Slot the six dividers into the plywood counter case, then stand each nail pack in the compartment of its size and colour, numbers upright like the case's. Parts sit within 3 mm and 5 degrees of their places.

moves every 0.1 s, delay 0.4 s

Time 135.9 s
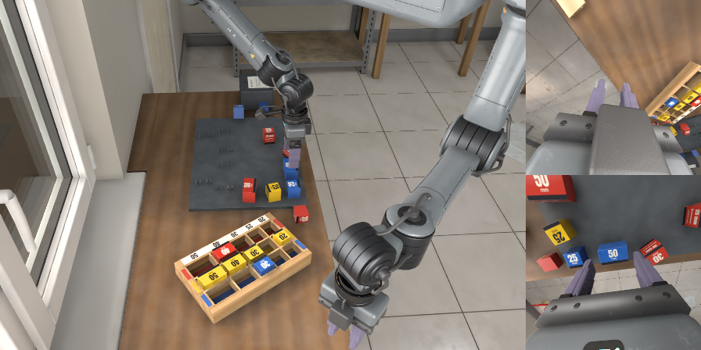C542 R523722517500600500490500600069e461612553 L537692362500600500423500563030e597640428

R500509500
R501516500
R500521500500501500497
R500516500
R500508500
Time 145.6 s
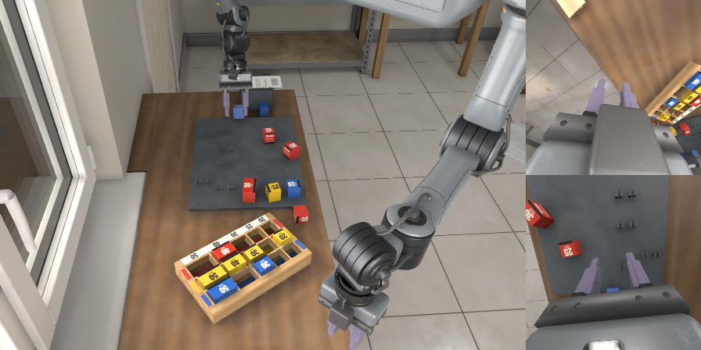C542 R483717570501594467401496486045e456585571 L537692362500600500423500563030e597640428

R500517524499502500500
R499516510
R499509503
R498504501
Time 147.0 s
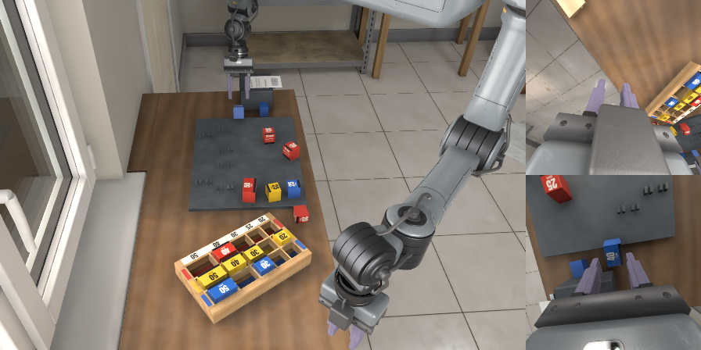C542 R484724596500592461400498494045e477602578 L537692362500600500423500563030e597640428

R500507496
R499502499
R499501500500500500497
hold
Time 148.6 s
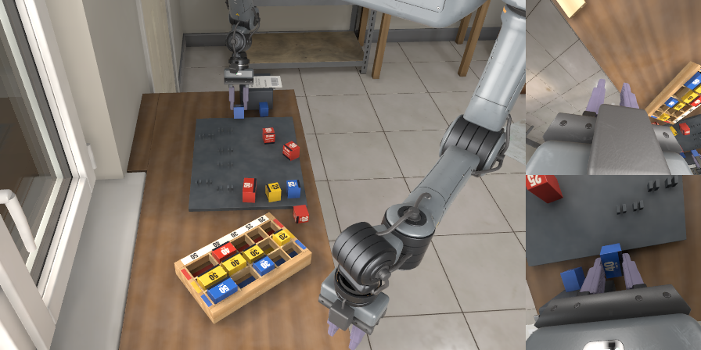C542 R484732593499592461400497496033e481607576 L537692362500600500423500563030e597640428

R502467479501503499500
R503480461502506497500
R504493447503508496500
R504499437503509496500
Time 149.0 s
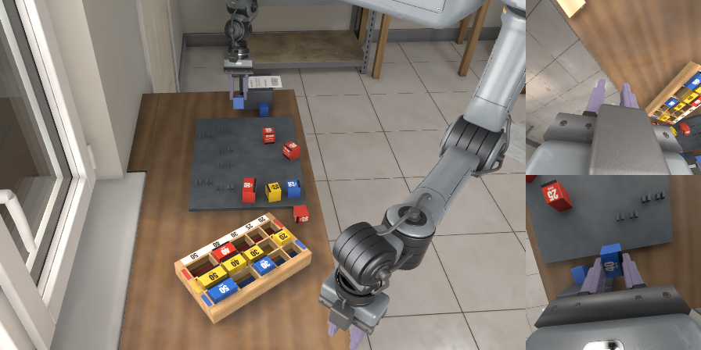C542 R483717592499592462400497496033e466593576 L536692362500600500423500563030e597640428

R504500435503510496500
R504500435504510496500
R504500436504510496500
R504500435503510496500
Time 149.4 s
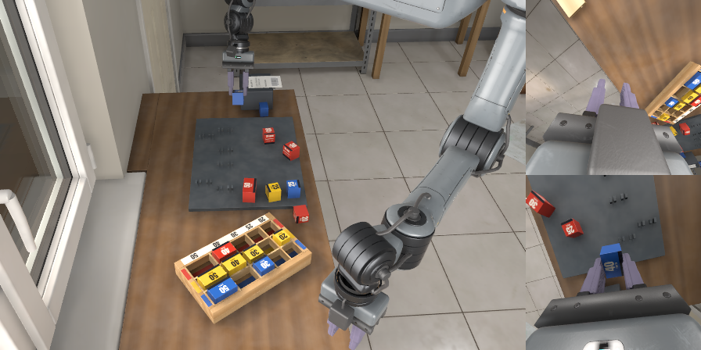C542 R484710574498594466400500506033e455580573 L536692362500600500423500563030e597640428

R504500436504510496500
R503500436504510497500
R503500435504510497500
R504500436504511497500
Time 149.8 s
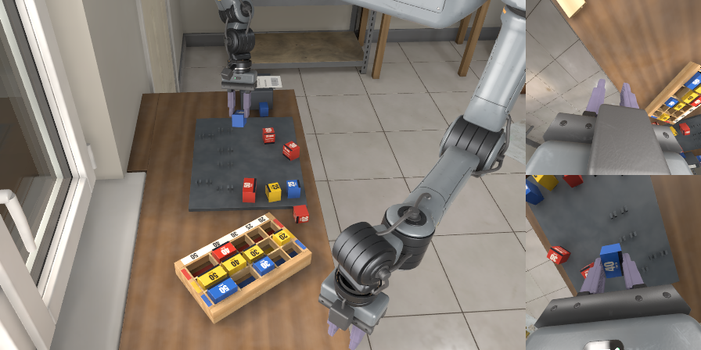C542 R486711545499596472402505521033e451577569 L537692362500600500423500563030e597640428

R503500436504511498500e494527474
R504500437504510498500
R503500436504510498500
R503500437504510498500
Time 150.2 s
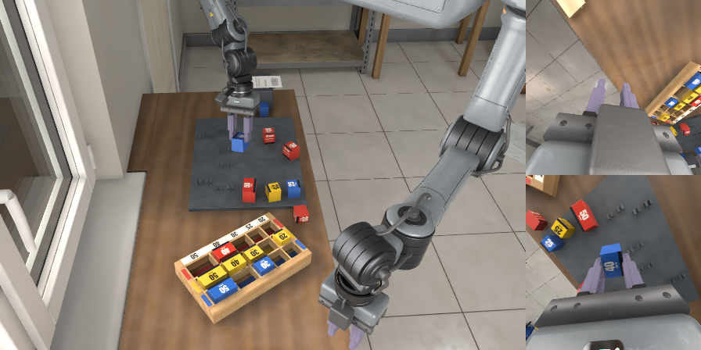C542 R488711516500598478407508537033e450585563 L537692362500600500423500563030e597640428

R504500436505510498500
R504500437505511498500
R504500437504511498500
R503500438505510499500
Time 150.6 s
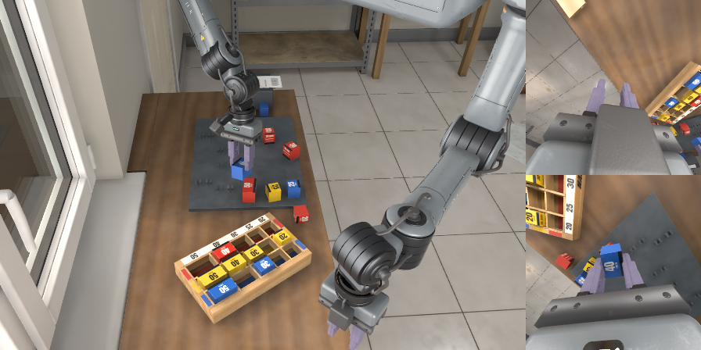C542 R489711488499599484415508552033e448600547 L537692362500600500423500563030e597640428

R503500437505510499500
R504499436505511499500
R504500439505510500500
R504503444504509500500
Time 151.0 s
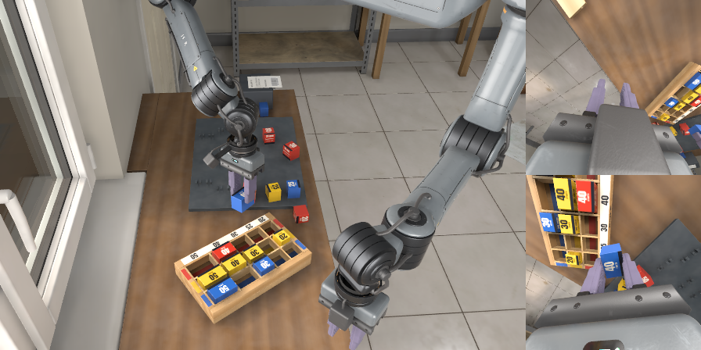C542 R491711459500600490424506565033e453615522 L537692362500600500423500563030e597640428

R503507454503508500500
R501513472501505500500
R500517488500502500500
R500513498
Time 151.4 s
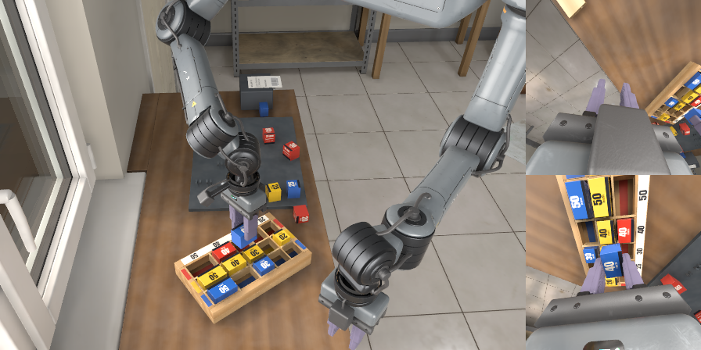C542 R492711431500600498436502576033e463621495 L537692362500600500423500563030e597640428

R500505500
hold
R499500500
hold
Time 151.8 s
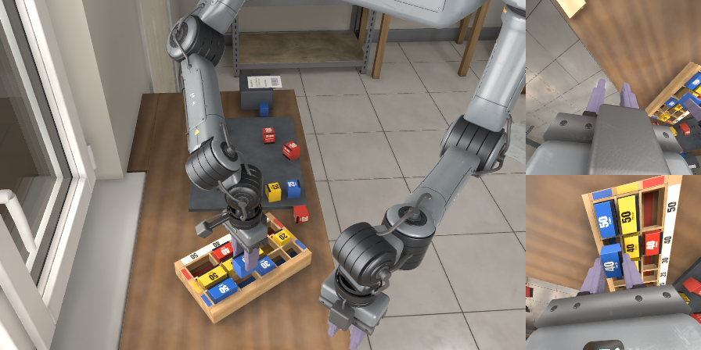C542 R493717421500600500441500581033e468621486 L537692362500600500423500563030e597640428

R500500500
hold
hold
hold
R499502499
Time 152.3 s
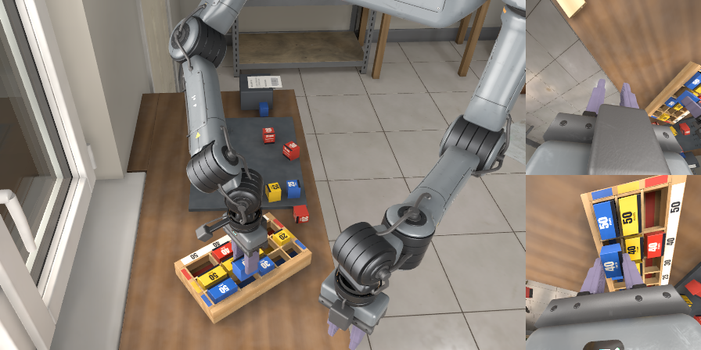C542 R493718420500600500441500581033e468621486 L537692362500600500423500563030e597640428

R499506499
R499512499
R500516500
R500514500
R500510500
R500509499
R500509499
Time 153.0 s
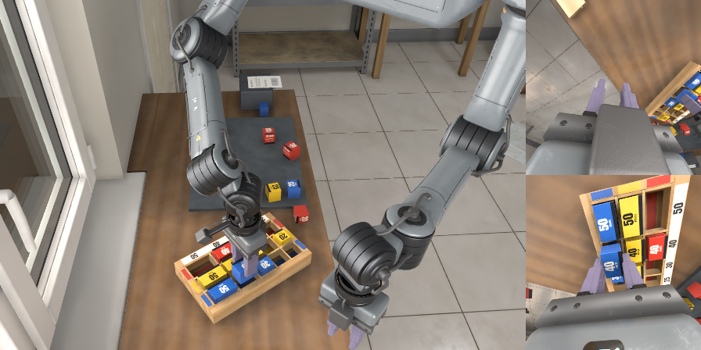C542 R493722420500600500441500581033e470622485 L536692362500600500423500563030e597640428

R501507499
R500505500
R500503500
hold
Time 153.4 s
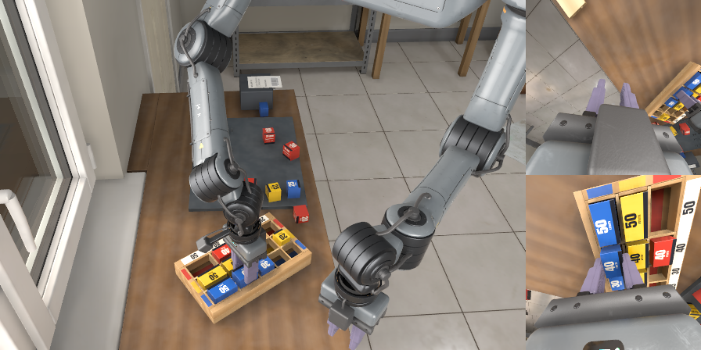C542 R493727420500600500441500581033e472623484 L537692362500600500423500563030e597640428

hold
R500500500500500500504
hold
hold
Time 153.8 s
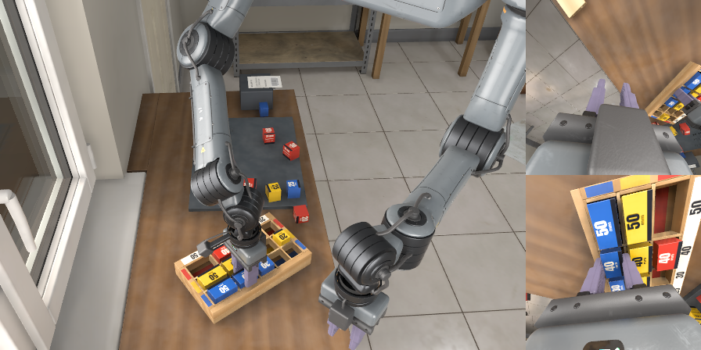C542 R493729420500600500441500581033e472623484 L537692362500600500423500563030e597640428

hold
hold
hold
hold
R500493500
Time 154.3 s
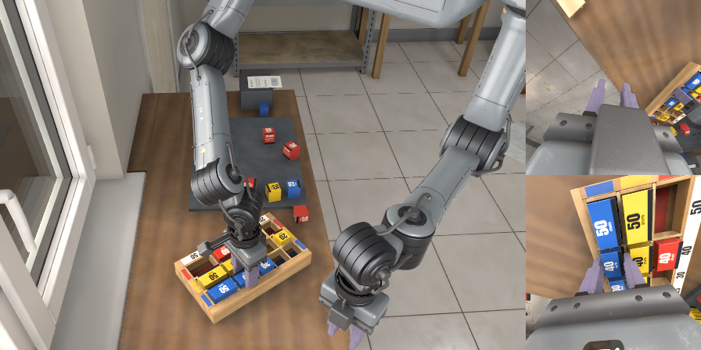C542 R493729420500600500441500581037e472623484 L537692362500600500423500563030e597640428

R500485500
R499476502500501500500
R500472505501504500508
R500481514501513500500
R501493525500522500500
R501500537500530500500
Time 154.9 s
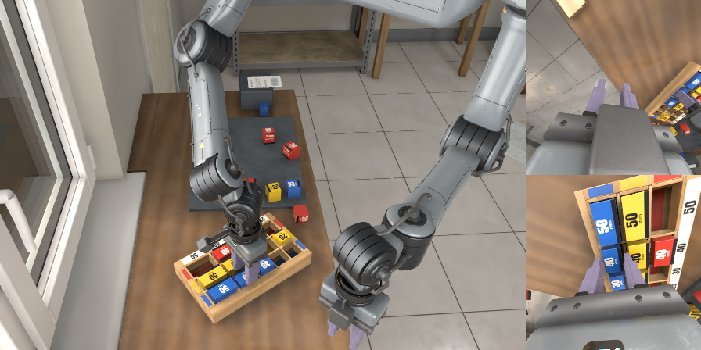C542 R493723420500600500441500581037e470622486 L537692362500600500423500563030e597640428

R501501542500536500500
R501501543500537500500
R501500543500537499500
R501500544500538499500
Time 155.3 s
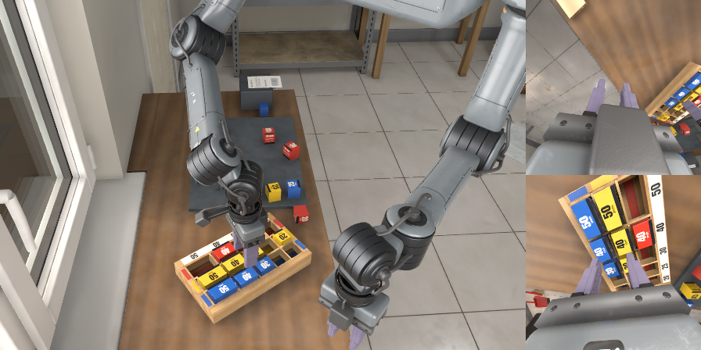C542 R493717431500600500469500595045e467625497 L537692362500600500423500563030e597640428

R501501543501538500500
R501501543501537500500
R501500543500537500500
R501500543500538500500
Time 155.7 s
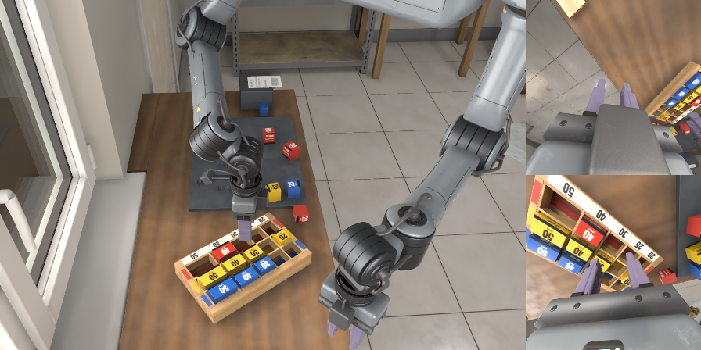C542 R493717450500600500526500597045e467627519 L537692362500600500423500563030e597640428

R501501543500538500500
R501501543500537500500
R501500543500536500500
R501500540500534500500
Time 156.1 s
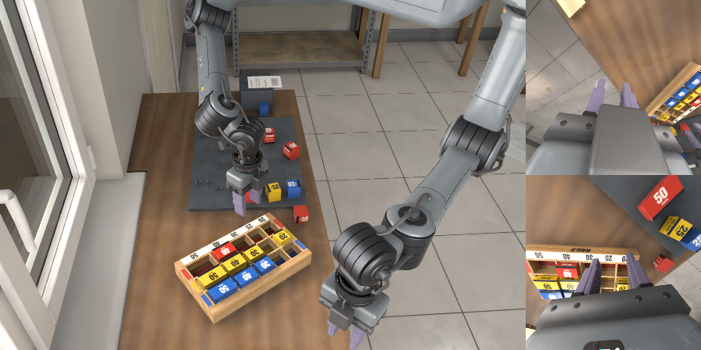C542 R494717469500600500575500566045e470625540 L536692362500600500423500563030e597640428

R500501535500531500500e501480529
R500507524500521500500
R500512512500511500500
R501510505500505500500
